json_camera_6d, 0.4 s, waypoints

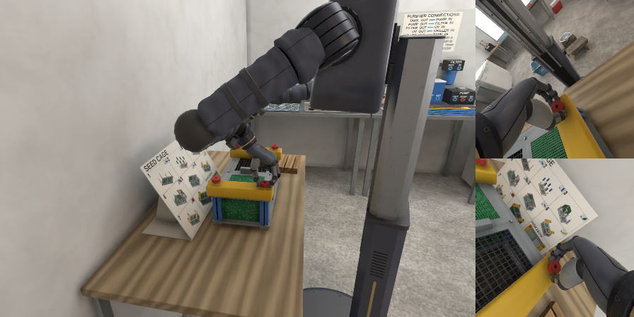R -2 -59 1315, 3 92 39, -97 11 -19, 20, tips 5 29 123, 25 60 124, 9 67 125, -10 43 56, -22 41 51. L 92 81 982, 3 92 40, -97 -8 25, 20, tips 25 -28 124, 23 -65 125, 5 -61 124, -10 -42 56, -22 -42 51. Base. Camera 647, -3 -92 -40
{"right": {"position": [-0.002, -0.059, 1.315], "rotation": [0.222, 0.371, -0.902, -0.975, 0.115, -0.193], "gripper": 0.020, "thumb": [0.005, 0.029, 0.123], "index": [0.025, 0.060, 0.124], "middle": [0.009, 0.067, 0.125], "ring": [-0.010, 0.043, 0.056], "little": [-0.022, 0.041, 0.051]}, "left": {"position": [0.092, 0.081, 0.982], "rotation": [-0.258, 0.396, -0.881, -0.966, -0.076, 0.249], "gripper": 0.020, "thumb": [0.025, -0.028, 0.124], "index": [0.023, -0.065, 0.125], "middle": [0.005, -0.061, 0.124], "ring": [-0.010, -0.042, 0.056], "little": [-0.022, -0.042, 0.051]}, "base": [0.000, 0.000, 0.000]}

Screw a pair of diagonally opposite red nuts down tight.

{"right": {"position": [-0.003, -0.060, 1.320], "rotation": [0.117, 0.392, -0.913, -0.993, 0.075, -0.095], "gripper": 0.005, "thumb": [0.026, 0.064, 0.108], "index": [0.021, 0.048, 0.119], "middle": [0.005, 0.046, 0.116], "ring": [-0.010, 0.043, 0.056], "little": [-0.021, 0.041, 0.051]}, "left": {"position": [0.090, 0.082, 0.981], "rotation": [-0.338, 0.387, -0.858, -0.941, -0.109, 0.322], "gripper": 0.004, "thumb": [0.011, -0.062, 0.110], "index": [0.021, -0.048, 0.119], "middle": [0.006, -0.049, 0.119], "ring": [-0.010, -0.043, 0.056], "little": [-0.022, -0.042, 0.051]}, "base": [0.000, 0.000, 0.000]}
